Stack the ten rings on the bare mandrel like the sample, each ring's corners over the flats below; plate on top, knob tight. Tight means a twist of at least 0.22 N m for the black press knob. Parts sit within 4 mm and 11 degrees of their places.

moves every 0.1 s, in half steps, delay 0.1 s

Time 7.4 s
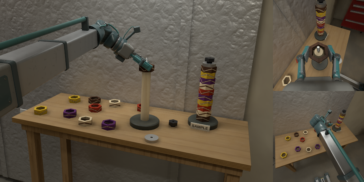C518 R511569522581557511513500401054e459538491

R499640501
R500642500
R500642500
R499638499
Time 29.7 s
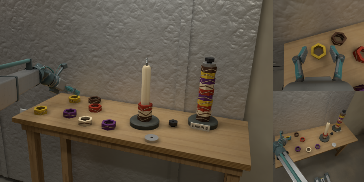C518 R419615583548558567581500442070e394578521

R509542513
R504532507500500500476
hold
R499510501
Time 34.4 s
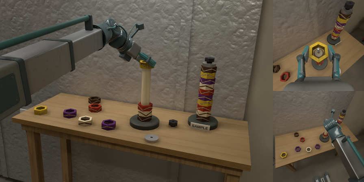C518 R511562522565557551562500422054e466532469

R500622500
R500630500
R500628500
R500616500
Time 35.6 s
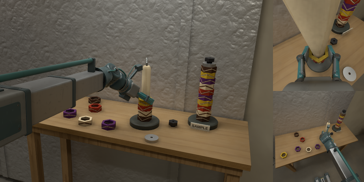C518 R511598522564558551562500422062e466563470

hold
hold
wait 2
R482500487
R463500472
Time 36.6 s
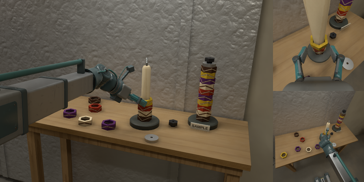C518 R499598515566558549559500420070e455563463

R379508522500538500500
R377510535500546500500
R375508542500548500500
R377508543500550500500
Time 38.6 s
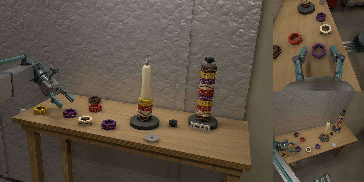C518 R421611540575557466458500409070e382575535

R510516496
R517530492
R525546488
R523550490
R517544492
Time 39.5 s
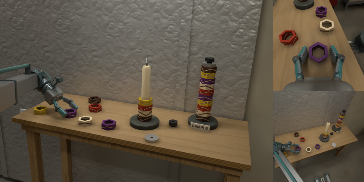C518 R426621538575557465458500409068e386585533

hold
hold
hold
hold
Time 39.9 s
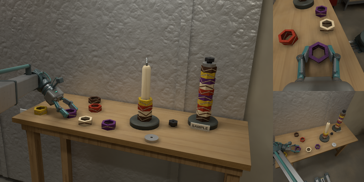C518 R426621538574557465458500409055e386585533

R500480500
R503454500501498501500
R516420496501494501500
R531398493500488503500
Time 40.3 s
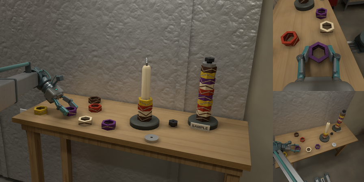C518 R426615538575557466459500409055e387579532

R554388488500482503500
R570390484501478501500
R581392482500476500500
R587396479500476497500
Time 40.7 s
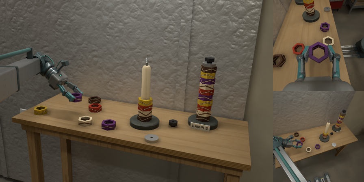C518 R437597535577559475469500405055e395562525

R588396481500478497500
R588398481500480497500
R591400481500482497500
R591400481499480496500
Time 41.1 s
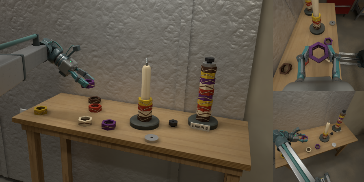C518 R452579532580558485481500402055e407546516

R594402481499480496500
R595402482500478497500
R597404484500480497500
R597406484500480497500
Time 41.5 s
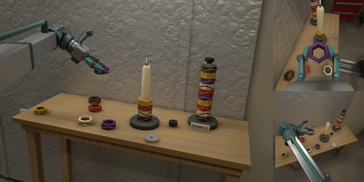C518 R470561529582557495494500400055e420532508

R600410484500480497500
R604416483500480497500
R614432482500480500500
R621450481500480500500
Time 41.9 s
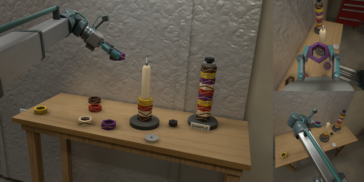C518 R488547526583556505506500400055e435520500

R625472479500482503500
R623488479500486503500
R601500483500490503500
R575506487
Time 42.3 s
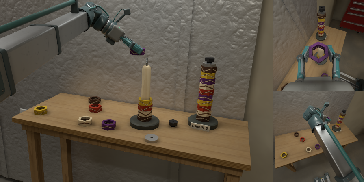C518 R506545523581557511513500401055e454516493

R541504492
hold
R504502499
hold
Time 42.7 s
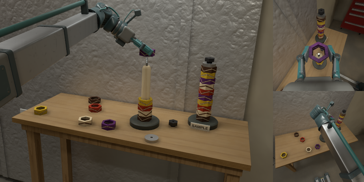C518 R511546522581558512514500401055e459517491

hold
R500500500
R500502500
R500520500
R500542500
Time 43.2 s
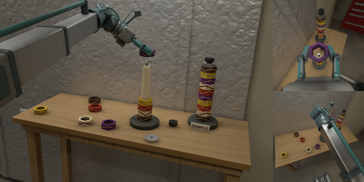C518 R511546522581558512514500401055e459517491

R500566500
R500580500
R499596499
R500612500
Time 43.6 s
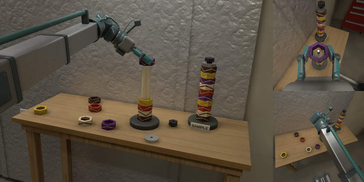C518 R511559522581557512514500401055e459529491

R500626500
R500632500
R499626499
R499610499
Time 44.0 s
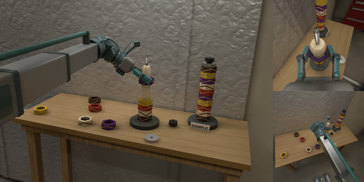C518 R511580522581557512514500401055e459548491

R500580500
R500552500
R500526500
R500510500500500500515
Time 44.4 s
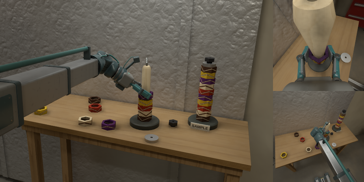C518 R511591522581557512514500401055e459557491

hold
hold
hold
hold
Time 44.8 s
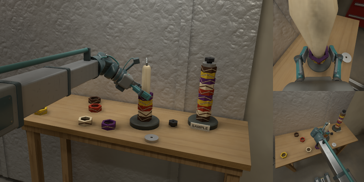C518 R511592522581557512514500401070e459558491

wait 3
R479500498
R454500494
R421502491500496500500
R401502493500492500500
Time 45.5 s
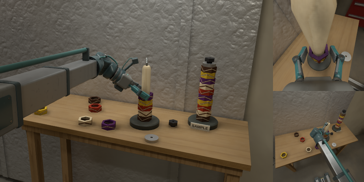C518 R507592521581557512514500401070e453558490

R398508507500482500500
R401512526500472500500
R409518540500462500500
R412520549500456500500
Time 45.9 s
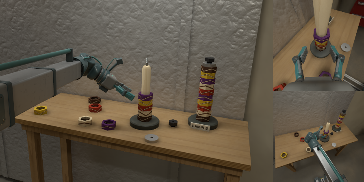C518 R490593523579557521525500403070e440559486

R413520550500454500500
R415520552500454500500
R417520552501454501500
R417520552501452501500
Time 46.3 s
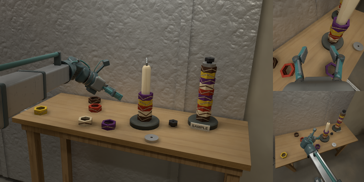C518 R476596532571557540550499413070e431562484

R419520553501452501500
R419522553500452500500
R419526553500454500500
R419528553500454500500
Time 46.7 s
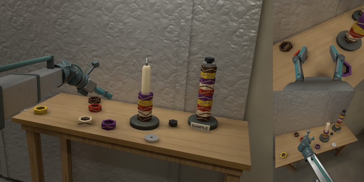C518 R462600541558557558571500430070e426565483

R430532551500458500500
R443536547500464500500
R466542540500474500500
R483544532500484503500
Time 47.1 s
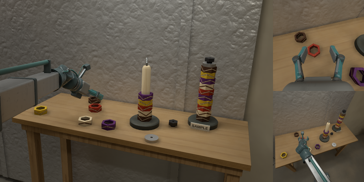C518 R450606549543557570586499448070e424571485

R496534520
hold
hold
hold
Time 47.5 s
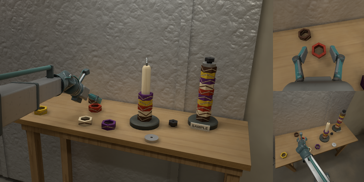C518 R449611553539558572588500453070e425574487

R505514509
R509528516
R513544523
R513550523
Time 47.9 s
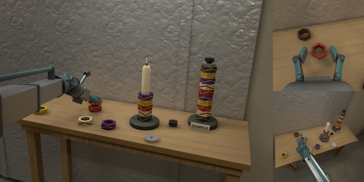C518 R450614555538558572588500453070e426577489

R509544516
R505532509501500499476
R501518504
R500510500
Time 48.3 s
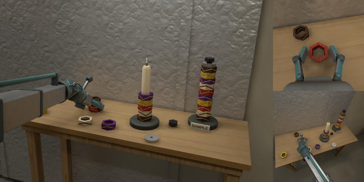C518 R452620557539557572588500453069e428583491

hold
hold
R500502500
hold
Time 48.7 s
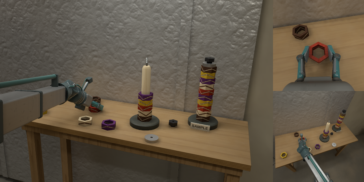C518 R452621557539557572588500453054e427584491

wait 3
R500480500
R501456499499502501500
R509418495500504500500
R519392488500506500500
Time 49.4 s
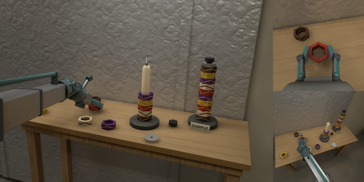C518 R452613556540557572587500452054e427578491

R535378482500508500500
R546376473500512500500
R556378470500514500500
R559380467501516499500
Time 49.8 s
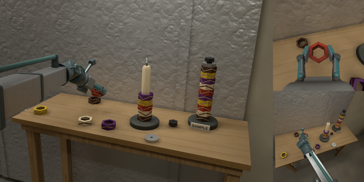C518 R460592552544558569584500446054e431560488

R561380466501516499500
R559380464500518497500
R562382464500518497500
R564382463500518497500
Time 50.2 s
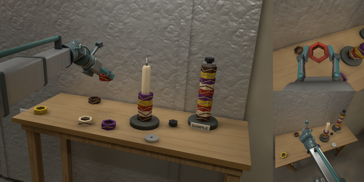C518 R470572546551557564578500438054e437543485

R568384462501516499500
R570388457501516499500
R577396453500516500500
R585406448499518499500
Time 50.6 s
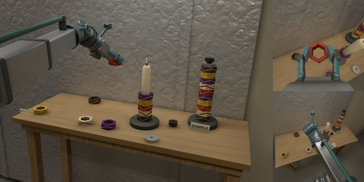C518 R482553539557557559572500431054e444526481

R594424443500518500500
R604446439500518500500
R610472436500516500500
R610492439499514501500
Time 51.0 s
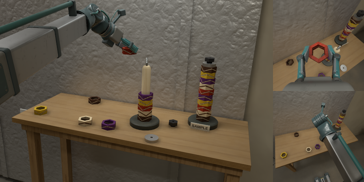C518 R497545530562557554566500425054e456517475

R591504448
R568508462501506501500
R539506477
hold
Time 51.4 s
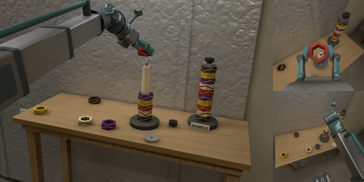C518 R510546522564557551563500422054e466517470

hold
hold
hold
R500518500
R500538500
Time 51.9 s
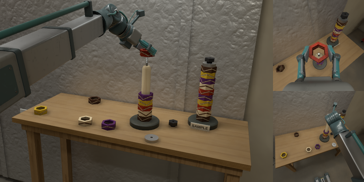C518 R511546522564557551562500422054e467518470

R500560500
R500574500
R500586500
R500594500
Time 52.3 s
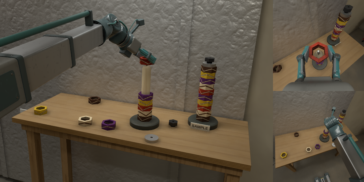C518 R511559522564557551562500422054e467528469

R500608500
R500616500
R499610499
R499594499
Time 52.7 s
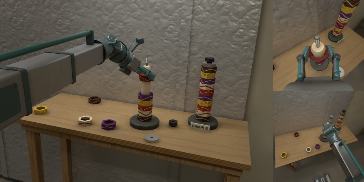C518 R511578522564557551562500422054e467544469

R499566499
R500544500
R500522500
R500510500500500500515
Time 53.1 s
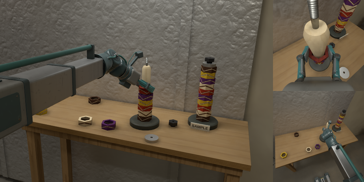C518 R511585522564557551562500422054e467552469

hold
hold
R500500500
hold
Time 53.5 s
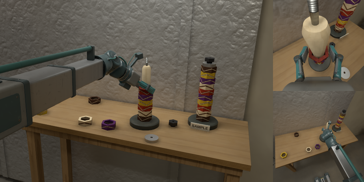C518 R511586522564557551562500422070e466552469

hold
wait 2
R484500485
R463500472
R435502454500502500500
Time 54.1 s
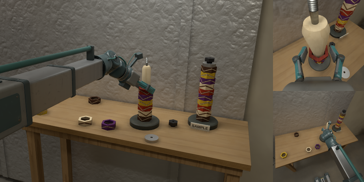C518 R509586520564557551562500422070e464552467

R420504449500508500500
R410510461500520500500
R407516479499532499500
R409522499500540500500
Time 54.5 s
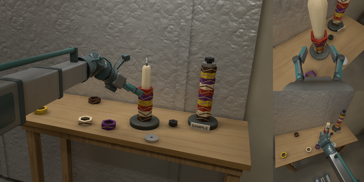C518 R495587513568557545555500417070e450553463

R410526509499546501500
R410526512500548500500
R409526513500550500500
R412526514500550500500
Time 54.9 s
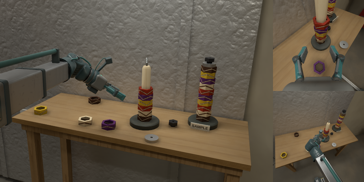C518 R479591515578557525531500405070e432557476

R413526515499548501500
R413528515499548501500
R413528515499548501500
R413530515500550500500
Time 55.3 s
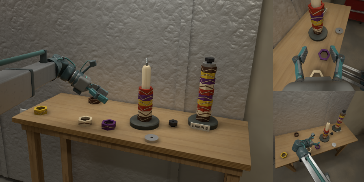C518 R463596518582558500499500400070e417561491

R415530514500550500500
R413530515499550499500
R415532514499548501500
R425536513499544501500
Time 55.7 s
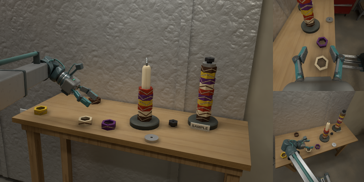C518 R450601520579557479474500403070e406566507

R440542506500538500500
R465548500500528500500
R486548497500518500500
R499534496
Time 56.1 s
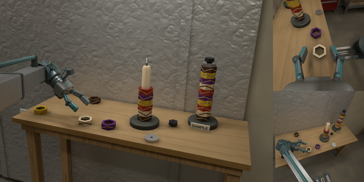C518 R442609520574557464456500410070e401573516

R503518497
hold
hold
hold
R510514496
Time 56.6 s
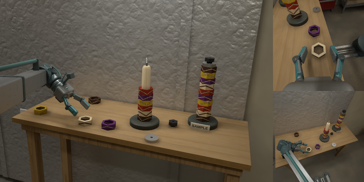C518 R442611520574557464456500410070e402575516

R519528491
R525544488
R525550488
R517544492
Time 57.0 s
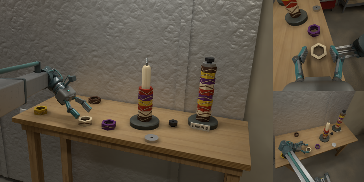C518 R445615519574557464456500410070e405580514

R512534495500500500476
R504520499
hold
hold
